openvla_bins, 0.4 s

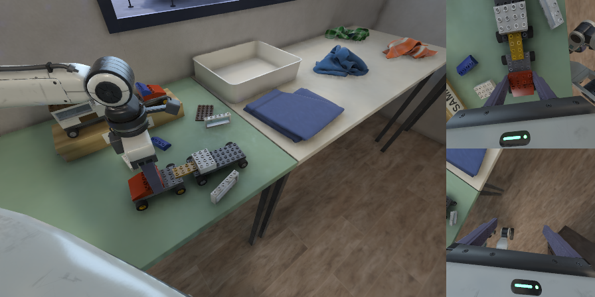R 442 -42 255, 0 69 73, 90 32 -30, 128. L -175 72 499, 0 69 73, 46 65 -61, 63. Base. Head 24 46. Camera 464, 0 -69 -73

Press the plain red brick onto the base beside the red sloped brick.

128 128 128 128 128 128 255 128 137 138 126 127 129 101 128 128 128 128 128
